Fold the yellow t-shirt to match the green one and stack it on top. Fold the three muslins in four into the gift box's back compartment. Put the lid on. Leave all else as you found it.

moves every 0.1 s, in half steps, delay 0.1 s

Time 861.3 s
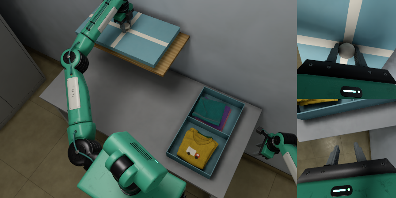C559 R608825361474595516551500586040e622746263 L451751505501600500551500586041e398723431

L498496480500502500500
L497492463500506500500
L494490446500510500500
L496490433498512501500
L500490424498514501500e455502487
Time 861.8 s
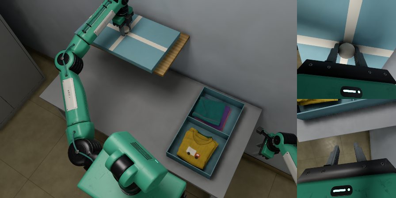C559 R608825361474595516551500586040e622746263 L450750496500600500556500583041e392724430

L503490422498516501500e460498486
L508490426500516500500e467494487
L512492430500516500500e477486488
L517496434498518501500e485486490
L521496437497522499500e493494495
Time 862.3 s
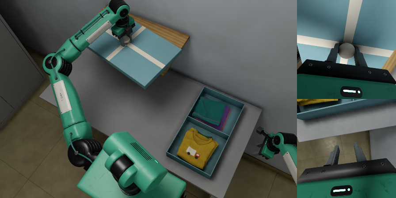C559 R608825361474595516551500586040e622746263 L452748477499600501567500574041e380723426

L523498440499524498500e496498498
L525498439500524500500
L526498438500524500500
L529496439500524500500
L530496441500524500500
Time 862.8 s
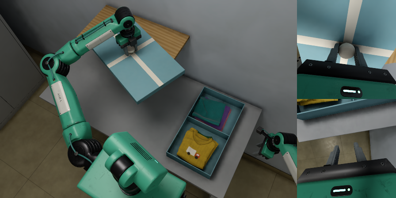C559 R608825361474595516551500586040e622746263 L459748461500600500582500557041e378722425

L535498440500524500500
L536498442497524499500
L538498446497524499500e525488506
L540496446500524500500
L541496448500524500500
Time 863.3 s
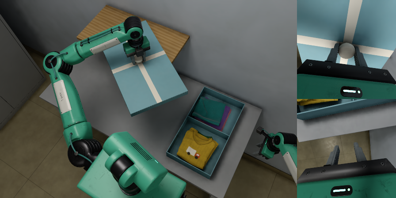C559 R608825361474595516551500586040e622746263 L469748446499600500593501537041e381721426

L545498450500524500500
L548498456500524500500
L550496459500524500500e546486508
L552498463499524498500
L555498463499522498500
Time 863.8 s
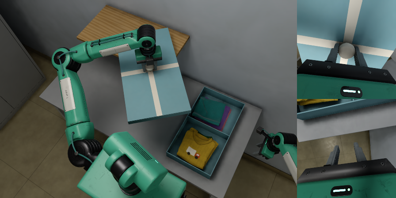C559 R608825361474595516551500586040e622746263 L483748434499600500599501514041e392718428

L559498463500520500500
L566500462502520499500e569488506
L568500462502522499500e569488504
L570500461500522500500e573492502
L570502461499520498500e576494500
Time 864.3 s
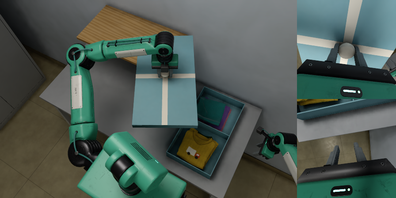C559 R608825361474595516551500586040e622745263 L501749424499600501600501494041e408715430

L570504461499520498500e575496498
L569504464500520500500e576498495
L566504466500520500500e574498492
L566504466502520499500
L562506471501522497500
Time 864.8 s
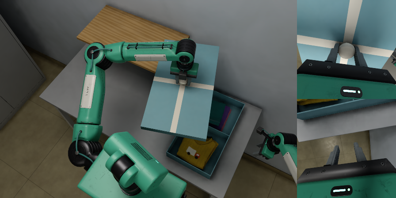C559 R608825361474595516551500586040e622746263 L521750414499600500597501474041e428713429

L557508474499520498500
L550508475500518500500
L547510477500516500500e554504485
L543520479501512497500e549508488
L543532482501508497500e545516490
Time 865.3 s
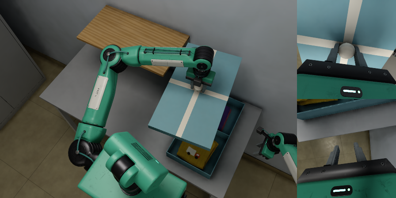C559 R608825361474595516551500586040e622746263 L536754408499600500591501458041e444715425

L541548483500506500500e546524492
L542558485500506500500e546532492
L539566487500506500500e544536493
L534574487500504500500e538540494
L529576490502504499500e535544496
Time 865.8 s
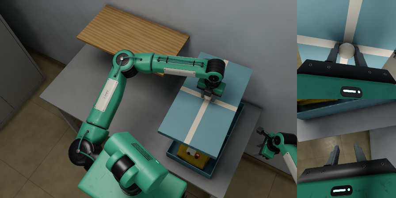C559 R608825361474595516551500586040e622746263 L548769403499600500588501453041e456721423

L521576492501506497500e525544499
L515574494499506498500e522550501
L508572498e515554503
L504570500500502500500
L502566499
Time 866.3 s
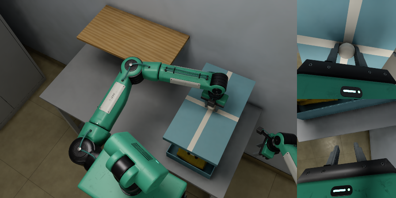C559 R608825361474595516551500586040e622745263 L554791402500600500586500449041e462733423

L500564500
L500568500
L500570500
L500570500e510536497
L498570501e510534497
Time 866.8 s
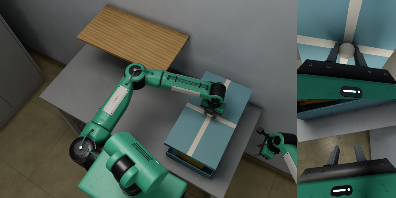C559 R608825361474595516551500586040e622746263 L555810402500600500586500449041e464745424

Re500502504 L498572501e510540494
L497570499e510542494
L497566499e508542493
L497554499e508536493
L497536499e506524494
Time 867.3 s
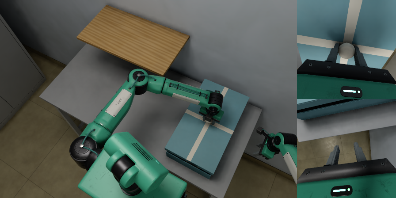C559 R608825361474595516551500586040e622746263 L555829403500600500586500449041e465755423

L496516498e507512496
L497502499
hold
hold
hold
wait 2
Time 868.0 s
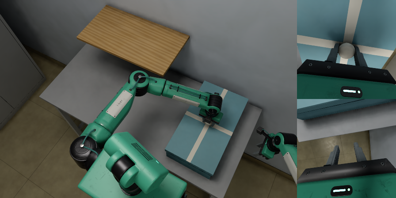C559 R608825361474595516551500586040e622746263 L555833403500600500586500449041e465758422

L496496500
hold
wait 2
L497502495
L496508493
L496510493
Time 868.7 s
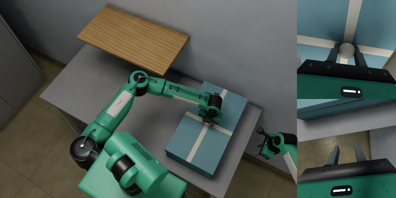C559 R608825361474595516551500586040e622746263 L555834402500600500586500449041e465758422

L495508496
L495504496
hold
hold
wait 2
L498500501502502499500
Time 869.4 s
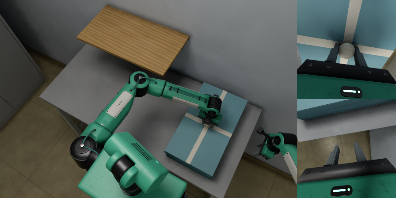C559 R608825361474595516551500586040e622746263 L554836401500600500586500449041e465759422

L498502501
L499504498
L499504498
L497504499
L496502500
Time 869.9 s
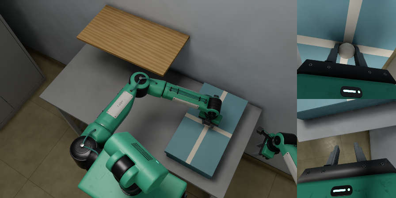C559 R608825361474595516551500586040e622746263 L555837401500600501585500448041e466760422

L497502499
L497504499
L497504499
L497502499
hold
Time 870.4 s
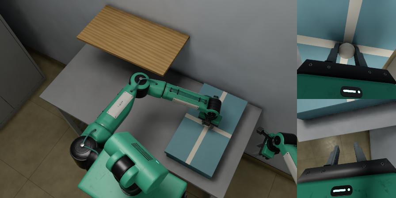C559 R608825361474595516551500586040e622746263 L555839402500600501585500448041e466761422

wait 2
L497500499
L497502499
L496506498
L496506498
L497506499
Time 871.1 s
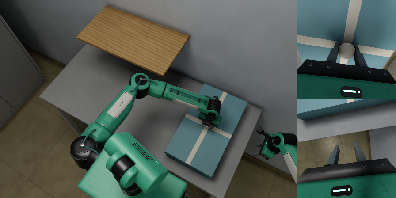C559 R608825361474595516551500586040e622746263 L555840401500600501585500448041e466762422

L497504499
L497504499
L496504500
L496504500
L497502499
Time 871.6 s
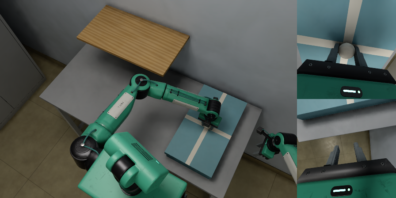C559 R608825361474595516551500586040e622746263 L555842401500600501585500448041e466763421

L497500499
L497500499
L497502499
L497504499
L497506499
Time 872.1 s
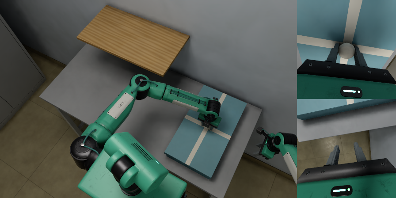C559 R608825361474595516551500586040e622746263 L555843401500600501585500448041e466764421

hold
L497510499
hold
L497498499
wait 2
L497498499
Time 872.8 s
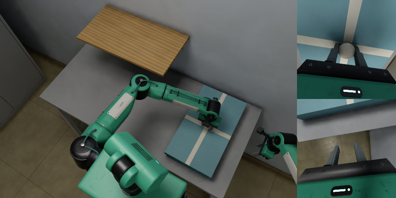C559 R608825361474595516551500586040e622746263 L555843402500600501585500448041e466764421

hold
hold
L497500499500500500511
hold
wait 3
L497498499
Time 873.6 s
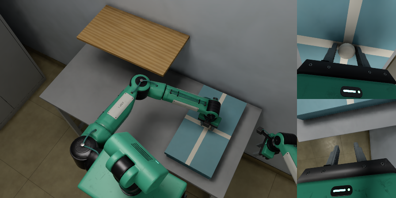C559 R608825361474595516551500586040e622746263 L555844402500600501585500448052e466764421

L497496499499500498512
hold
L497496499500500500508
L497488499
L497480499500500500504
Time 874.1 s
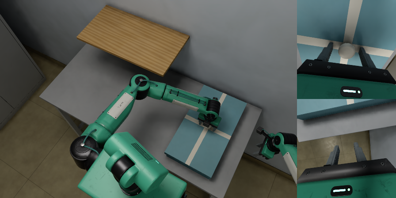C559 R608825361474595516551500586040e622746263 L555843402500600500585500448072e466764421

L497466499
L496452498
L494440494
L491434489
L486430480e492462507
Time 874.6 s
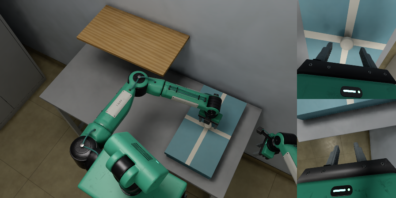C559 R608825361474595516551500586040e622746263 L554831401501600501586500448076e464759423

L477430472e491460508
L468434465e487460510
L463442457
L458452453
L457462451
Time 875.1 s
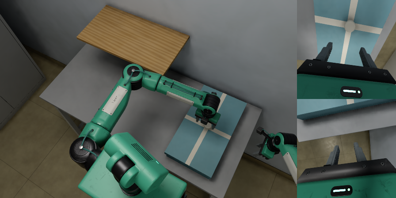C559 R608825361474595516551500586040e622747263 L547815392501600501585500448076e460749425

L463474457
L473484465
L483492480
hold
hold
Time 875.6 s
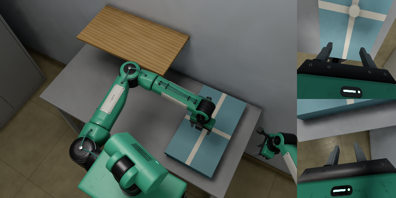C559 R608825361474595516551500586040e622747263 L540810383501600500586500448076e457745427

L497498499
hold
hold
hold
hold
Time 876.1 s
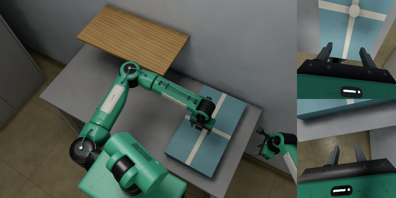C559 R608825361474595516551500586040e622747263 L540810383500600500585500448076e457745427

hold
hold
hold
hold
hold
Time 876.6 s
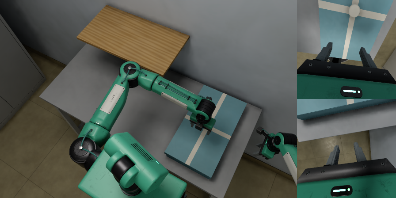C559 R608825361474595516551500586040e622746263 L540810383500600500585500448076e457745427

done
